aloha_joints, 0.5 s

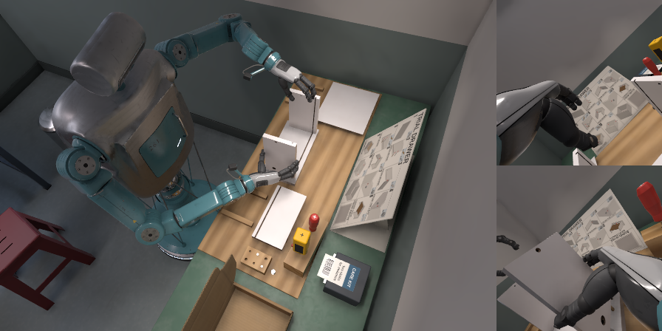R joints 36 9 -52 88 45 -15 71, 508 144 159, -5 99 -10, 100 4 -2, 96, tips 15 -13 122, 22 112 120, 3 113 123. L joints 35 72 -16 131 44 -57 43, 519 305 304, 49 -9 -87, -85 15 -50, 66, tips 15 -6 125, 21 -87 125, 4 -87 125. Torso joints 305. Base. Camera 801 -429 1172, -32 42 -85, 89 45 -11
[0.610, 1.251, -0.274, 2.286, 0.771, -0.989, 0.749, 0.69, 0.015, -0.006, 0.125, 0.021, -0.087, 0.125, 0.004, -0.087, 0.125, 0.632, 0.157, -0.907, 1.528, 0.784, -0.259, 1.235, 1.00, 0.015, -0.013, 0.122, 0.022, 0.112, 0.120, 0.003, 0.113, 0.123, 0.305, 0.000, 0.000, 0.000]

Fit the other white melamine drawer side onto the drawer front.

[0.611, 1.250, -0.274, 2.285, 0.771, -0.990, 0.748, 0.69, 0.015, -0.007, 0.124, 0.021, -0.087, 0.125, 0.004, -0.087, 0.125, 0.638, 0.161, -0.923, 1.510, 0.799, -0.236, 1.228, 0.99, 0.015, 0.030, 0.123, 0.022, 0.085, 0.125, 0.004, 0.086, 0.125, 0.305, 0.000, 0.000, 0.000]
